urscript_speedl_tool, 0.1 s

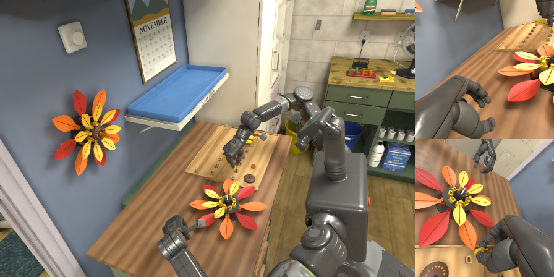R 72 809 937, -1 100 3, -81 1 -58, 0, tips 15 36 124, 16 56 126, 6 45 62, -10 42 56, -22 42 51. L -138 857 621, 23 93 30, 45 17 -88, 26, tips 15 -26 124, 24 -68 126, 6 -67 125, -10 -40 66, -21 -39 60. Base. Camera 920, -4 57 82, 100 6 0

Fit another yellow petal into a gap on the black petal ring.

speedl(in_tool([0.168, 0.203, -0.034, 0.07, -0.07, 0.54]), a=5) # right
rq_move(255) # right
set_thumb([0.000, 0.000, 0.000]) # right
set_index([0.000, 0.000, 0.000]) # right
set_middle([0.000, 0.000, 0.000]) # right
set_ring([0.000, 0.000, 0.000]) # right
set_little([0.000, 0.000, 0.000]) # right
speedl(in_tool([-0.003, 0.004, -0.001, 0.00, 0.00, 0.00]), a=5) # left
rq_move(185) # left
set_thumb([0.000, 0.000, 0.000]) # left
set_index([0.000, 0.000, 0.000]) # left
set_middle([0.000, 0.000, 0.000]) # left
set_ring([0.000, 0.000, 0.000]) # left
set_little([0.000, 0.000, 0.000]) # left
set_base([0.000, 0.000, 0.00])
